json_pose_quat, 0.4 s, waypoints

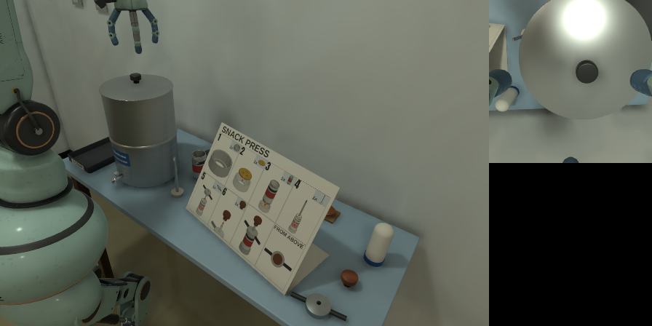R 335 -100 467, 0 0 -100, 84 54 0, 113, tips 0 -64 147, 56 32 147, -56 32 147. Base. Camera -567 -616 727, 81 16 -56, 22 -97 4
{"arm": {"position": [0.335, -0.100, 0.467], "rotation": [0.002, 0.479, 0.878, -0.001], "gripper": 0.113, "thumb": [0.000, -0.064, 0.147], "index": [0.056, 0.032, 0.147], "middle": [-0.056, 0.032, 0.147]}, "base": [0.000, 0.000, 0.000]}

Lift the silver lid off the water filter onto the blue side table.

{"arm": {"position": [0.338, -0.094, 0.455], "rotation": [0.002, 0.606, 0.795, -0.002], "gripper": 0.100, "thumb": [0.000, -0.060, 0.147], "index": [0.049, 0.029, 0.147], "middle": [-0.049, 0.029, 0.147]}}
